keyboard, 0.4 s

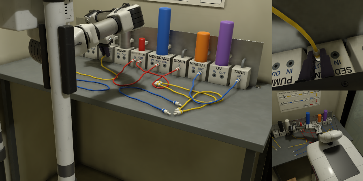R -140 431 1638, 25 88 41, -87 1 50, 12. Base. Camera 479, 1 36 93, 100 -4 0

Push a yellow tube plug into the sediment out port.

> a3 s5 z13
